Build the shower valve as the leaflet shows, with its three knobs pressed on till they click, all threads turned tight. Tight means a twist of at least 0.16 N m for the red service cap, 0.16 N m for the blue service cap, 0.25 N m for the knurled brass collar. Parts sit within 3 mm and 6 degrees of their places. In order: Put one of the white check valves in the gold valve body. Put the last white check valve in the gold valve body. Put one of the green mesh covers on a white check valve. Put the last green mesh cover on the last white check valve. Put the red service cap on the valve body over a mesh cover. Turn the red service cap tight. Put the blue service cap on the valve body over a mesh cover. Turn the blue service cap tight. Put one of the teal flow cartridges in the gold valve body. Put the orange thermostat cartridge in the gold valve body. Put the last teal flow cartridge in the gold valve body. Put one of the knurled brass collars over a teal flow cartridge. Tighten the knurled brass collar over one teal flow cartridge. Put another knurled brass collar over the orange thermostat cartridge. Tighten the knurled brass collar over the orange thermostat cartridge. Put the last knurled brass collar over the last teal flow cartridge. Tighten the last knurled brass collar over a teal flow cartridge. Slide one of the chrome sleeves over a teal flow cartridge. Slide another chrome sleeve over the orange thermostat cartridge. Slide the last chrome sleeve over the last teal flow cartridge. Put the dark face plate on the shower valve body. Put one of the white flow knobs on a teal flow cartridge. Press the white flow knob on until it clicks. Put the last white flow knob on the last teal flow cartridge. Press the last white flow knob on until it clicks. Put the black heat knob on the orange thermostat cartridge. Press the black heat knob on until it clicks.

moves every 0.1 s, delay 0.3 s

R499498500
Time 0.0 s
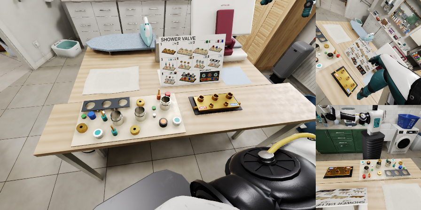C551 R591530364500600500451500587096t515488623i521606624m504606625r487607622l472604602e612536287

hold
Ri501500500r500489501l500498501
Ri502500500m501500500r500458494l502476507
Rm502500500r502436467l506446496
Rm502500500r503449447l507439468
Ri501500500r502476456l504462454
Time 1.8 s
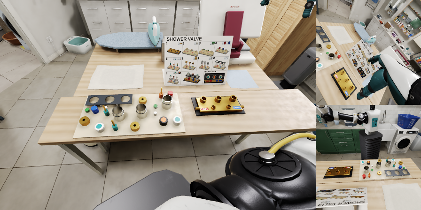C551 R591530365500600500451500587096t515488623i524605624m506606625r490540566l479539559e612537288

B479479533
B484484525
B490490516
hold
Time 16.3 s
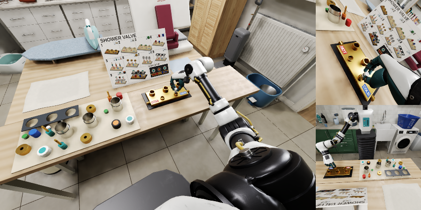C551 R530639392500600501422500562009t515535624i525558626m507559625r490543556l478542551e572609304

R500508498
R500508499
hold
hold
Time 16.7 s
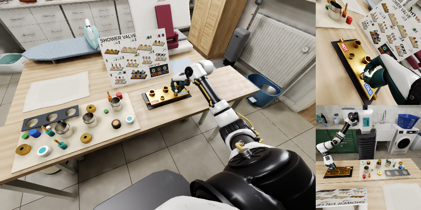C551 R531644392500600500422500562009t515535624i525558626m507559625r490543556l478542551e572610303

hold
Rt501512496i498493497m499495497
Rt500504499i499498499m500498499
Rt500499500i500501500m500501500
R499497499t500497500i500503500m501503500
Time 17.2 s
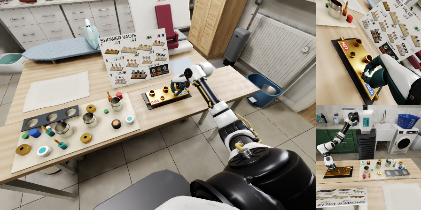C551 R531645392500600500422500562009t515535624i524559626m506559625r490543556l478542551e572610302

R499491499t500495500i500505500m500505500
R498483499t500498500i500503500m500502500r500499502l500499501
R495470500500498500500t500493500i500508500m500507500r500500503l500500502
R488461501500496500500i500506500r500500504l501498505
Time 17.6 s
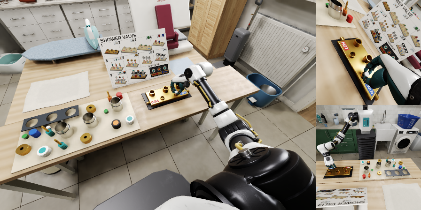C551 R531644392500600500422500562015t515532624i524562625m507562625r490543556l478542551e572610303

R476463503500493500500r500499503l501499503
R466472505500490500500i499501500r500499503l501497504
R467485505499490500500r500497504l501498503
R475493504500492499500r500499504
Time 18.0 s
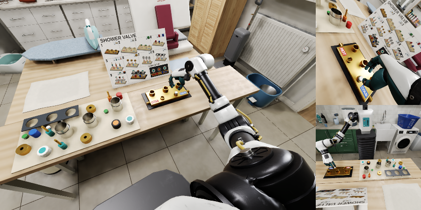C551 R527632393500600501419499559029t515525624i524569626m507568625r490542560l478540555e569607307

R488498501r500499503
Rr500500502l500501501
hold
R500498499l500501501
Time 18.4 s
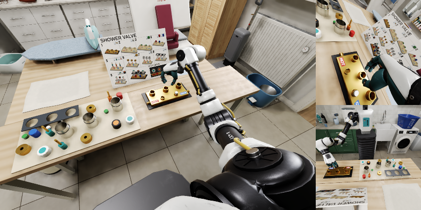C551 R517629394500600500413500549029t515525624i523569626m507569625r490540565l479538558e558607312

R499498499
B500500502
B500500509
B500500519
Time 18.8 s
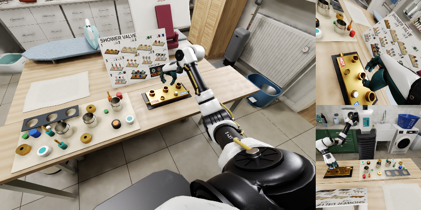C551 R517629395500600500413500550029t515525624i523569626m507569625r490540566l479539559e557607312

B500500531
B500500541
B500500551
B500500558
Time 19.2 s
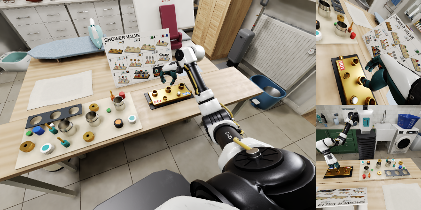C551 R517629395500600500413500550029t515525624i523569626m507569625r490540566l479539559e557607312

B500500567
B500500573
B500500578
B500500582
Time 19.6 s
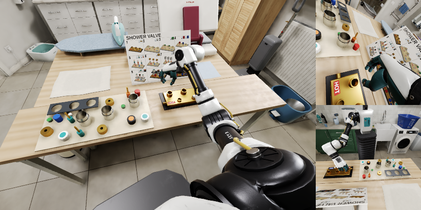C551 R517629395500600500413500550029t515525624i523569626m507569625r490540566l479539559e557607312

B500500584
B500500585
B500500586
B500500584
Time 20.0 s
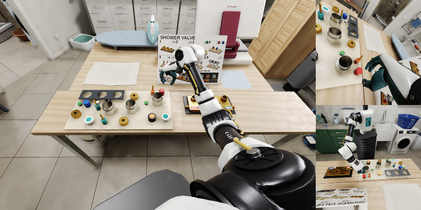C551 R517629394501600500413500550029t515525624i523569626m507569625r490540566l479539559e557607312

B500500580
B500500574
B500500569
B500500561
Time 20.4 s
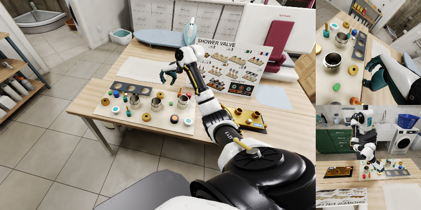C551 R517629394501600500413500550029t515525624i523569626m507569625r490540566l479539559e557607312

B500500554
B500500544
B500500534
B500500523
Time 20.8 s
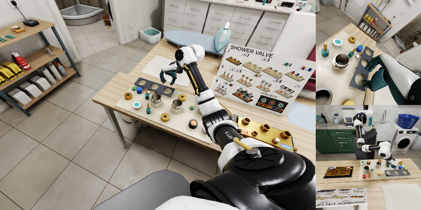C551 R517629394501600500413500550029t515525624i523569626m507569625r490540566l479539559e557607312

B500500513
hold
hold
hold
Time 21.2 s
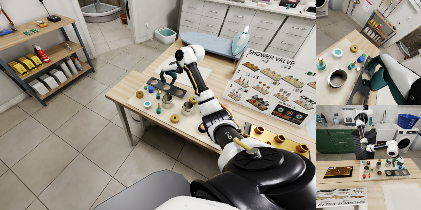C551 R517629394501600500413500550029t515525624i523569626m507569625r490540566l479539559e558607312

R495498500500498500500
R489499501500495500500
R481505503500491500500
R476513504500489501500
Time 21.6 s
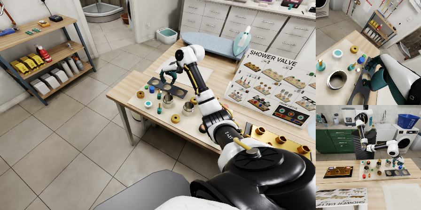C551 R517629395501600500413500549029t515525624i523569626m507569625r490540566l479539559e557607312

R478525504500490500500
R485532502500493500500
R493530500
R498520499
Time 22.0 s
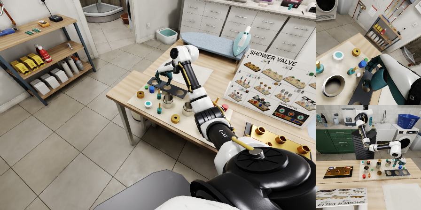C551 R509634396500600500407500538029t515525624i523569626m507569625r490540566l479539559e548607315

R500509499
hold
hold
hold
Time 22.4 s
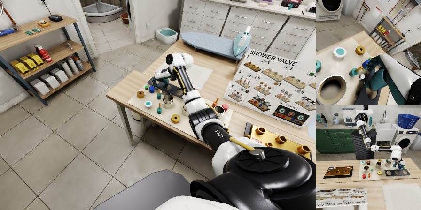C551 R507643397500600500406500535029t515525624i523569626m507569625r490540566l479539559e545608314

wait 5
R500505498500499500500t500502500i500498500m500499500
R501511498500498500500t501507499i500496499m499497499r500500499l500500499
R501515498t500502500i500498500m500499500r500501500l501500500
R501513499t500508498i500496499m500496499r500500498l500500499
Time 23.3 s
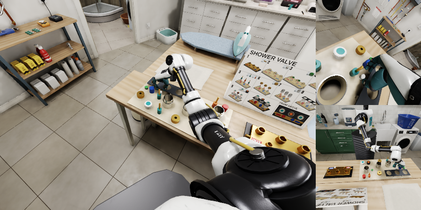C551 R507644397500600500406500535029t515525624i523569626m507569625r490540566l479539559e545608314

R500508498t500501500i500499500m500500501r500500501l500500501
R500502498t500497501i500501500
hold
Rt500502501i500497500m500495500
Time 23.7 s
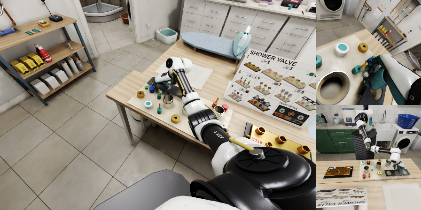C551 R508650397500600500406500533019t515532623i523564625m506566624r490540565l479539559e545609313

Ri500495500
Rt500506500i500496500m500495500
Rt500505500i500496500m500495500
Rt499504500i500496500m500496500
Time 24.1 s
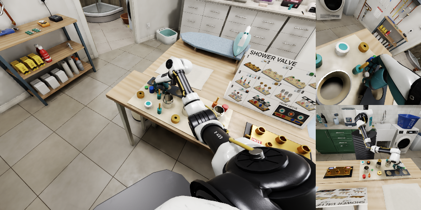C551 R508650397500600500406500533018t515530625i523563625m506563625r490540566l478539560e545609313

Rt499501500i500498501m500499500
Rt500506498i500499500m500498499r500500499l501500499
Rt501512495i499497498m500495497r500500497l501500497
Rt502516494i499495497m500493496
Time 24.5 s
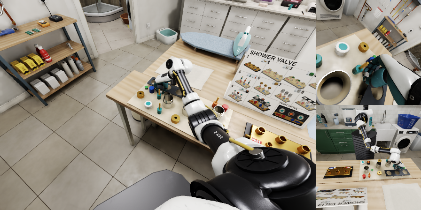C551 R508650397500600500406500533012t515533625i524560626m506560626r490540566l478539560e545609313

Rt501514495r500500497l501500497
Rt500511497m499493497r500500497l501500497
Rt500510498
Rt500510497i499495499r500500497l500500498
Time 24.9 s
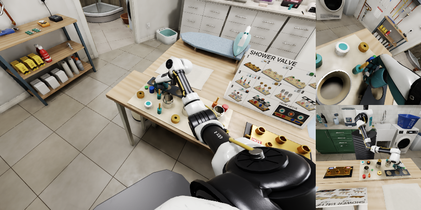C551 R508650397500600500406500533010t516536624i524560625m507560625r490540563l479539557e545609313

Rr500500497l500500498
R499495499
R500488499m500494498r500501497l500501498
R500475499501500500500
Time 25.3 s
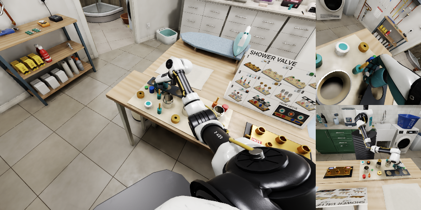C551 R508650397500600500406500533010t516535624i523560625m506560625r490540560l479539554e545609313

R501462498
R505454495500498500500
R514450490500495500500r499501499l500501499
R524456485500491500500t500511496m500493497
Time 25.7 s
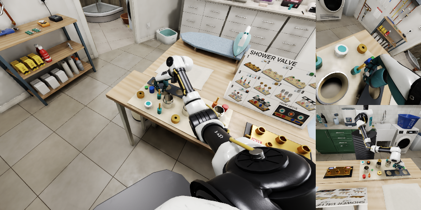C551 R508643396500600500406500533010t516535624i523560625m506560625r490541557l479540552e546608314

R533469480500488500500t500513496i499494498m500492497r500502499
R532484479499488500500t500515495i499493497l500501500
R526493483499491500500m500491496
R515497489500494500500t500513496i499494498m500493497
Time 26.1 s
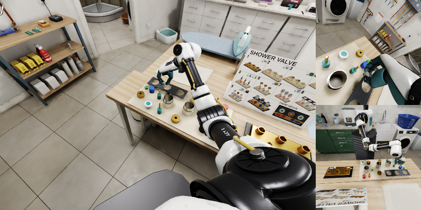C551 R516627392500600501403500524010t516535624i523560625m506560625r490542556l478541551e557604315

R506498495t500510497i499496499m500494497
hold
R499498499499500500500
hold
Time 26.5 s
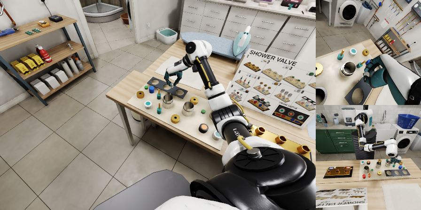C551 R523625388500600501401500515010t516535624i524559625m506560625r490543556l478542551e565602314

hold
R500498498
B500500495
B500500484
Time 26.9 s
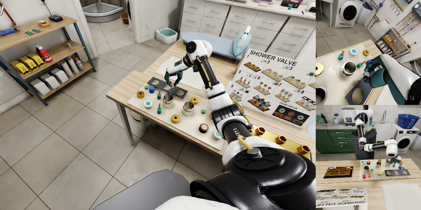C551 R523625388500600500401500515010t516535624i524560625m506560625r490543556l478542551e565602314

B500500471
B500500459
B500500448
B500500437
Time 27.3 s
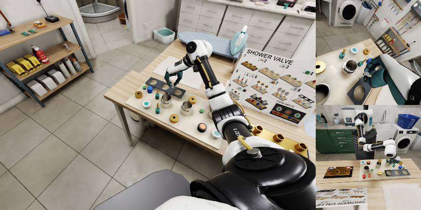C551 R523625387500600500401500515010t516535624i524560625m506560625r490543556l478542551e565602314

B500500429
B500500424
B500500420
B500500417
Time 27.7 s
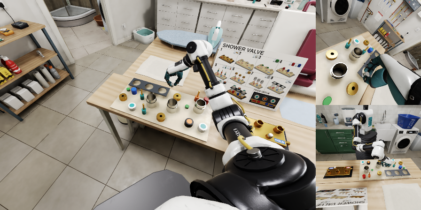C551 R523625387500600500401500515010t516535624i524560625m506560625r490543556l478542551e565602314

B500500417
B500500418
B500500423
B500500428
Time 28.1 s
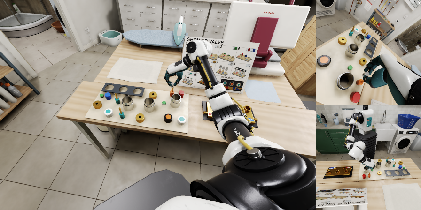C551 R523625387500600500401500515010t516535624i524560625m506560625r490543556l478542551e565602314

B500500436
B500500445
B500500456
B500500467
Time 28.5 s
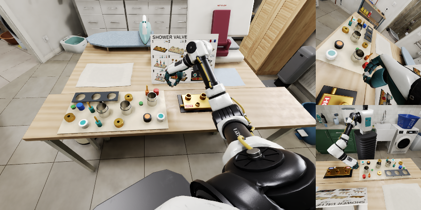C551 R523625388500600500401500515010t516535624i524560625m506560625r490543556l478542551e565602314

B500500480
hold
hold
hold
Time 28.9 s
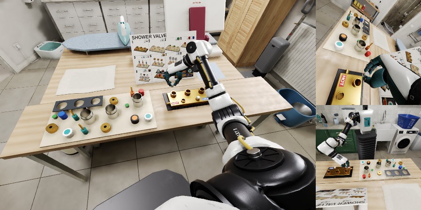C551 R523625388500600500401500515010t516535624i524560625m506560625r490543556l478542551e565602314

hold
hold
R501498498
R504501496500498500500
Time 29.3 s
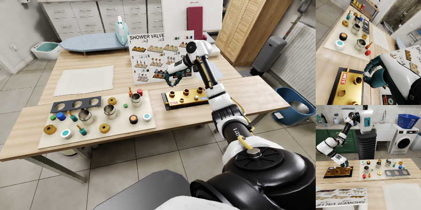C551 R523625388500600500401500515010t516535624i524560625m506560625r490543556l478542551e565602314

R509505493500496500500
R519511487500493500500
R527516483501491500500
R530521481500490500500
R528523482500491500500
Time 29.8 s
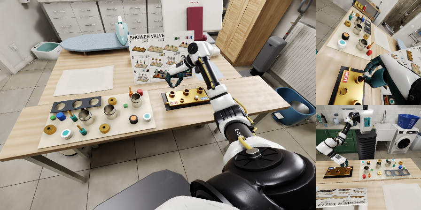C551 R527628385500600500400500510010t516535624i524560625m506560625r490543556l478542551e569602312

R519520487500493500500
R510515492
R503508496500498500500
hold
